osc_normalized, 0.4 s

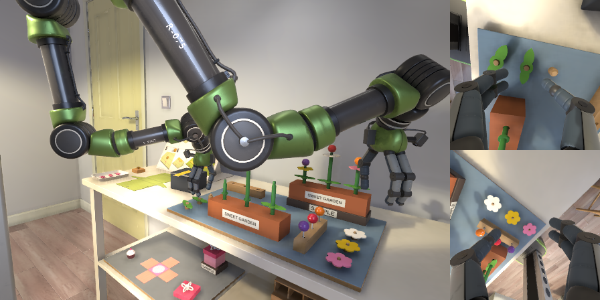R 544 -489 947, 0 0 -100, -62 -78 0, 79, tips 0 -49 146, 12 47 147, -12 47 147. L 467 34 832, -1 7 -100, 97 23 0, 55, tips 0 37 145, 12 -35 146, -12 -35 147. Camera -75 -640 1114, 68 71 -16, 72 -69 3

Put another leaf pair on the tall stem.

[0.000, 0.000, 0.000, 0.000, 0.000, 0.000, -0.26, 0.000, 0.000, 0.000, 0.000, 0.000, 0.000, 0.000, 0.000, 0.000, -0.002, 0.000, -0.158, 0.002, 0.003, -0.020, 0.59, 0.000, -0.102, 0.003, 0.000, 0.095, 0.001, 0.000, 0.101, 0.001]
